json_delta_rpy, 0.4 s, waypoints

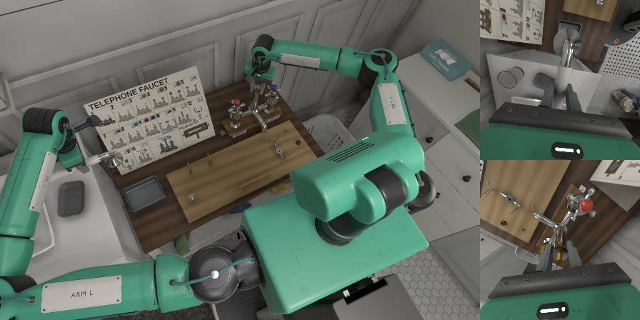R 693 -153 216, -1 0 -100, 65 76 -1, 29. L 506 498 343, 0 0 -100, -99 -13 0, 23. Base. Camera -6 270 1141, 41 -23 -88, -38 -92 7

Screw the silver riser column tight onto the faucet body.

{"right": {"position": {"x": 0.2, "y": 0.7, "z": 0.1}, "rotation": {"roll": 0.2, "pitch": -0.4, "yaw": -11.0}, "grip": 0.00}, "left": {"position": {"x": 0.2, "y": 0.0, "z": 0.7}, "rotation": {"roll": -0.1, "pitch": 0.0, "yaw": 0.0}, "grip": 0.00}}
